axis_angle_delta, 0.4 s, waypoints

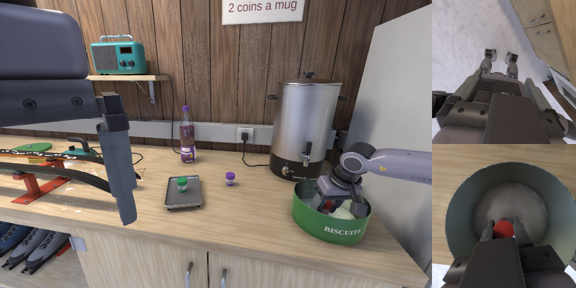R 340 -584 43, 29 -16 -94, -51 -86 -1, 38. L 279 -7 324, 0 0 -100, 0 -100 0, 94. Camera 136 -52 419, 78 -52 -34, -56 -83 0

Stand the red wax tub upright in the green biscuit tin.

right position: 0.0 0.0 -0.6; rotation: -0.84 -0.52 0.15 0.1; gripper: 3.0
left position: 0.0 0.0 0.0
